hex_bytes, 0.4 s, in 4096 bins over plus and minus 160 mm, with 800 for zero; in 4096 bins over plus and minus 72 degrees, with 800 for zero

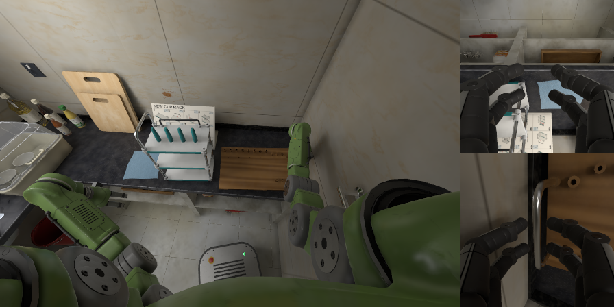R 423 753 497, 39 92 0, -92 39 1, 22, tips 19 -19 147, 18 19 147, -18 19 146, -18 -19 147. L -485 648 219, 2 97 23, -99 -1 11, 32, tips 18 24 146, 18 -24 147, -18 -24 146, -18 24 146. Base. Camera 895, 0 81 58, 100 0 0

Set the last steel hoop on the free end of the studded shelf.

80A7EE8FF800804807D2E800800800800800800800800800800800800800800800800800800BEF800800800800800800800800800800800800800800800
